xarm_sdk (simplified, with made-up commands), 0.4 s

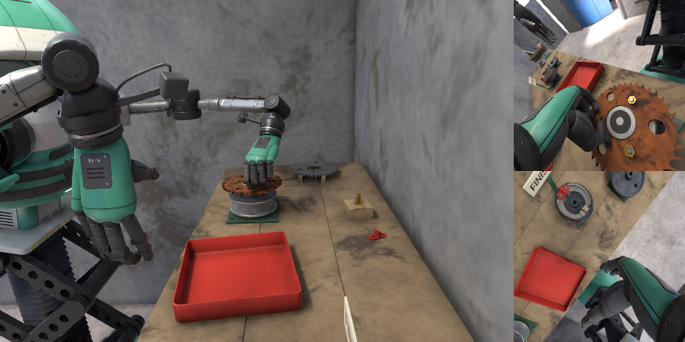R 451 -336 1045, 1 74 -67, -1 -67 -74, 96, tips 15 -12 123, 21 106 124, 4 106 125, -13 107 122, -28 104 102. L 566 93 908, 0 -1 -100, 43 90 -1, 10, tips 18 -29 106, 18 -65 108, 6 -43 74, -10 -41 66, -22 -40 59. Base. Camera 654 -775 1249, -10 94 -32, 99 8 -7
right.set_servo_cartesian([451.3, -335.9, 1045.3, -131.9, 0.2, -0.6])
right.set_gripper_position(850)
right.move_thumb(15.0, -12.1, 123.0)
right.move_index(21.1, 105.7, 124.2)
right.move_middle(4.0, 106.4, 125.3)
right.move_ring(-12.5, 106.7, 121.6)
right.move_little(-28.2, 104.4, 102.2)
left.set_servo_cartesian([566.0, 92.8, 908.4, -179.7, 0.3, 154.8])
left.set_gripper_position(88)
left.move_thumb(17.6, -29.1, 106.3)
left.move_index(17.9, -65.0, 107.9)
left.move_middle(6.4, -43.2, 74.1)
left.move_ring(-9.9, -40.6, 65.8)
left.move_little(-21.6, -39.5, 59.2)
base.move(0.0, 0.0, 0.0)

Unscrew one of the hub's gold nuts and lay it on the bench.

right.set_servo_cartesian([451.1, -336.1, 1045.4, -131.9, 0.2, -0.6])
right.move_thumb(14.9, -12.0, 123.1)
right.move_index(21.1, 105.6, 124.2)
right.move_ring(-12.6, 106.7, 121.6)
right.move_little(-28.2, 104.3, 102.2)
left.set_servo_cartesian([566.1, 91.5, 910.1, -180.4, 0.2, 130.3])
left.set_gripper_position(89)
left.move_thumb(18.2, -29.6, 106.1)
left.move_index(17.9, -64.8, 107.8)
left.move_middle(6.4, -43.3, 74.2)
left.move_ring(-9.9, -40.6, 65.9)
left.move_little(-21.0, -39.5, 58.6)
